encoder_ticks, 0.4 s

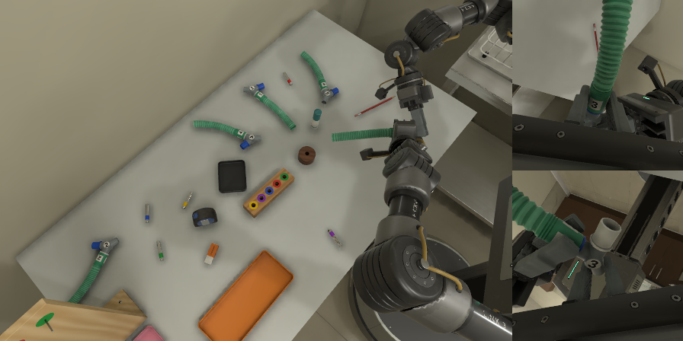R joints 102 57 -99 114 -49 65 -2, 368 -203 257, -56 71 -42, -35 -67 -65, 19. L joints 113 2 -107 109 -21 -3 -141, 424 -190 243, 4 -76 -64, 27 -61 74, 25. Torso joints 643. Base. Camera 587 401 1076, 16 -38 -91, -93 -37 -1
3203,2701,920,3340,1493,2785,2022,19,3330,2076,828,3287,1807,2009,438,25,643,0,0,2048

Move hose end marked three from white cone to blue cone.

3201,2702,923,3335,1501,2780,2021,0,3317,2090,824,3275,1821,2022,413,0,643,0,0,2048
